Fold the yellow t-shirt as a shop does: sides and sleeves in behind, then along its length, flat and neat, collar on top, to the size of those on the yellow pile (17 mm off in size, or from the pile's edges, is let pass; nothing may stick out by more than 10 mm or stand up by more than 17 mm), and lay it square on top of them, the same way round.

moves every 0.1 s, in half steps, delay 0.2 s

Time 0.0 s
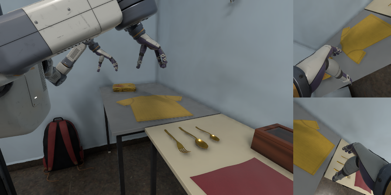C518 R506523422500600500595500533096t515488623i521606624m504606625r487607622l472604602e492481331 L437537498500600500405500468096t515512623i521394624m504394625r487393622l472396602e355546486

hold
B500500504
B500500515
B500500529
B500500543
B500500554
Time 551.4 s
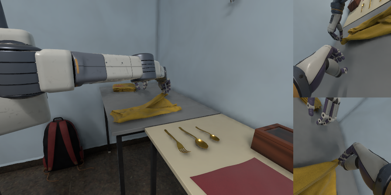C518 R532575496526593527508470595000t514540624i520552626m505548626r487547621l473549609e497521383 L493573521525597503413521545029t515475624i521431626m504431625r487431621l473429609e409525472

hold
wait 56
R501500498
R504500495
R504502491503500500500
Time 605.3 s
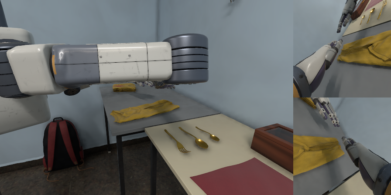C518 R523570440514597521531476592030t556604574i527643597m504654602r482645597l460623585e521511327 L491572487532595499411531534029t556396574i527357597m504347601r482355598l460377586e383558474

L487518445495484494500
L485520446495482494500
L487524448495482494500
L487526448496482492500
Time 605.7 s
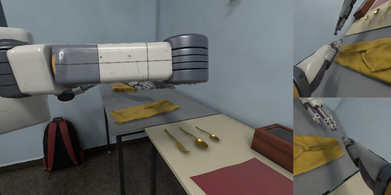C518 R523570440514597521531476592030t556604574i527643597m504654602r482645597l460623585e521511327 L488576474537593500409537519029t556396574i527357597m504347601r482355598l460377586e373569469

L486528449496480492500
L486530452496480495500
L488530456496482495500
L488532456495482494500
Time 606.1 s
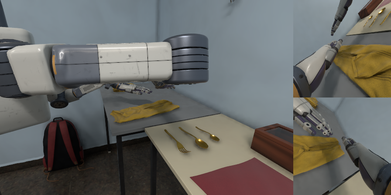C518 R523570440514597521531476592030t556604574i527643597m504654602r482645597l460623585e521511327 L486582465542591503409541507029t556396574i527357597m504347601r482355598l460377586e368576463

L489532459495482494500
L489534462498482493500
L491534466498482493500
L492532471
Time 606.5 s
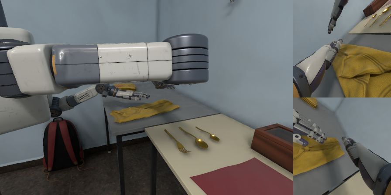C518 R523570440514597521531476592030t556604574i527643597m504654602r482645597l460623585e521511327 L483589455546589506412546491029t556396574i527357597m504347601r482355598l460377586e363588449

L491530476t499500500
L493530477
L493528480
L495524484
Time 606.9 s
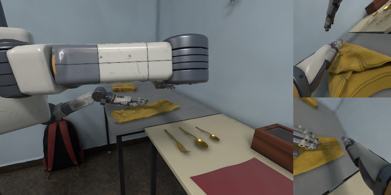C518 R523570440514597521531476592030t556604574i527643597m504654602r482645597l460623585e521511327 L481596449547588507413548487029t555396574i527357597m504347601r482355598l460377586e359592440

L497524488
L498526493
L498526499
L500524500500498500500
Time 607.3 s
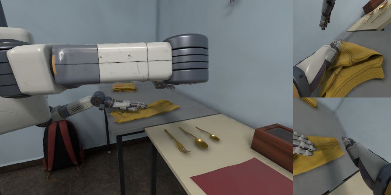C518 R523570440514597521531476592030t556604574i527643597m504654602r482645597l460623585e521511327 L481600446547588507413548487029t555396574i527357597m504347601r482355598l460377586e358593438

L500522500
L500518500
L500514500
L500512500
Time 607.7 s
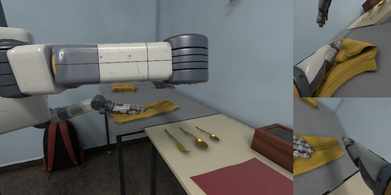C518 R523570440514597521531476592030t556604574i527643597m504654602r482645597l460623585e521511327 L480605446547588508413548486029t555396574i527357597m504347601r482355598l460377586e357594436

L500510500
L500508500
L500508500
Lt501500500
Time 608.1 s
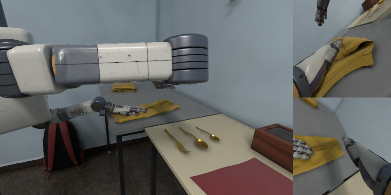C518 R523570440514597521531476592030t556604574i527643597m504654602r482645597l460623585e521511327 L480607446547588508413548486029t555396574i527357597m504347601r482355598l460377586e356594435

Lm500500501
hold
hold
Lm500501501
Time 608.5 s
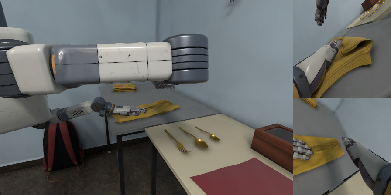C518 R523570440514597521531476592030t556604574i527643597m504654602r482645597l460623585e521511327 L480608446547588508413548486030t556396574i527357597m504346601r482355598l460377586e356594435

hold
L497504500m500501501
L494504498
L491504496
L489504494m500501501
L486504492t500500501
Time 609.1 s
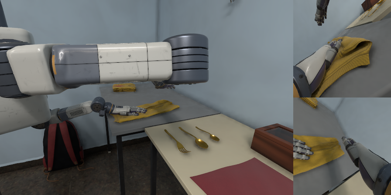C518 R523570440514597521531476592030t556604574i527643597m504654602r482645597l460623585e521511327 L480608446547588508413548486029t556396574i527357597m504346602r482355598l460377586e356594435

L483504492
L482504491t501501501i499500500
L480504490t500500501
L480504487t496499500
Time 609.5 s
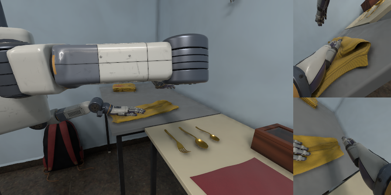C518 R523570440514597521531476592030t556604574i527643597m504654602r482645597l460623585e521511327 L477608444547588508413548486029t556396574i527357597m504347602r482355598l460377586e353595434

L481504488t499500500
L482504491t497499500i501500501
L483504492t502501500
L488502493t499500500
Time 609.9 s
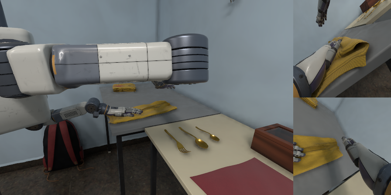C518 R523570440514597521531476592030t556604574i527643597m504654602r482645597l460623585e521511327 L473608442547588508413548486029t554396574i526356596m504347602r482355598l460377586e348595431

L489504494t504502500
L494504495
L497504498t504502500i500501500
Lt503501500m499501501
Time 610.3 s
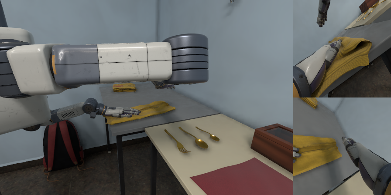C518 R523570440514597521531476592030t556604574i527643597m504654602r482645597l460623585e521511327 L470608440547588508413548486029t554396574i527356597m505347602r482355598l460377586e346595430

L498504499i500500499
Li500500499
Li500500499
Li500500498
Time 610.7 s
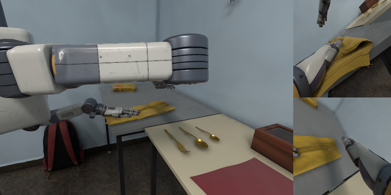C518 R523570440514597521531476592030t556604574i527643597m504654602r482645597l460623585e521511327 L470608440548588508414548486029t556396574i527358599m504347602r482355598l460377586e346595430

Lt501501501i500500497
L498504499i500499496m500500499
L495504496t501500501i501497493
L494504495i501496494
L491504496i501498498
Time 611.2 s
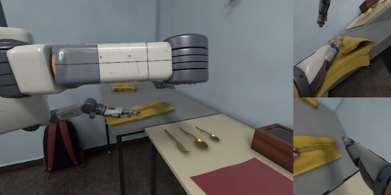C518 R523570440514597521531476592030t556604574i527643597m504654602r482645597l460623585e521511327 L470608440547588508413548486030t556397575i527357595m504347602r482355598l460377586e345595430

L491504496i500499500m500500501
L489504494i500500502
Lt500500501i499501503
L497504498i499503504
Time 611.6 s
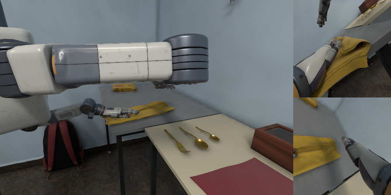C518 R523570440514597521531476592030t556604574i527643597m504654602r482645597l460623585e521511327 L468608439547588508413548486031t556396574i527354593m504346601r482355598l460377586e344595429

L498496499t501500500
L499482502498500503500t499500500
L502466504496500505500t501501500
L504458508496498505500t498499500
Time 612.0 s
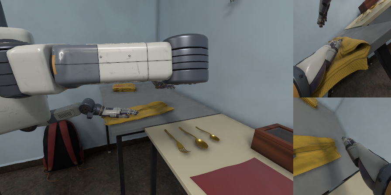C518 R523570440514597521531476592030t556604574i527643597m504654602r482645597l460623585e521511327 L467606439546588507413547485030t557397575i527357597m504347602r482355598l460377586e344595430

L506456512496498505500t499499500
L510454517496498505500t495498500
L512450524495498506500t501500500
L515452529492498507500
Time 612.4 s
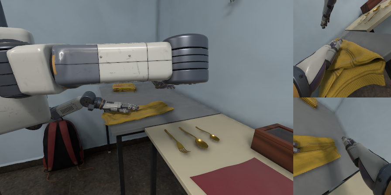C518 R523570440514597521531476592030t556604574i527643597m504654602r482645597l460623585e521511327 L469597441543590505411543483029t555396575i526357597m504347602r482355598l460377586e349594434

L518454536492496507500t502501500
L520454543495496506500
L524456548495498506500
L527460553494498508500
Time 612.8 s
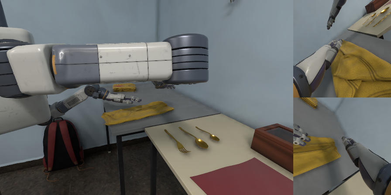C518 R523570440514597521531476592030t556604574i527643597m504654602r482645597l460623585e521511327 L472587449538592502410538479029t556396574i526357597m504347602r482355598l460377586e359591442

L529464557492496507500
L533466560492496507500
L534470561494496508500e553472535
L534476561494496508500e551472531
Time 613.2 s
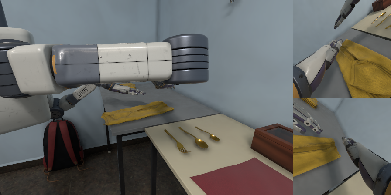C518 R523570440514597521531476592030t556604574i527643597m504654602r482645597l460623585e521511327 L477580459534594498409532476029t556396574i526357597m504347602r482355598l460377586e367587449

L536480562495498506500
L535482559495498506500
L535484557495496506500
L533488553494496505500
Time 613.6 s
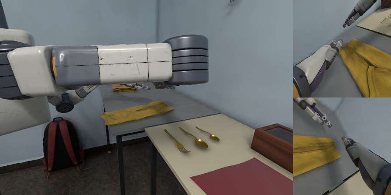C518 R523570440514597521532476592030t556604574i527643597m504654602r482645597l460623585e521512327 L485575474528596494407525472029t556396574i526357597m504347602r482355598l460377586e381578458

L532492547495498504500
L530494543496498505500
L527498538496496505500
L524498531498498503500
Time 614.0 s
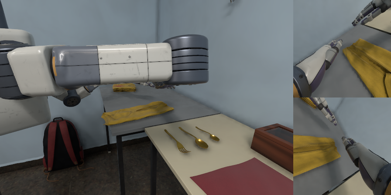C518 R523570440514597521531476592030t556604574i527643597m504654602r482645597l460623585e521512327 L492573484523597490407519469029t556396574i526357597m504347602r482355598l460377586e389570462

L517498520499498502500
L507500510
hold
hold
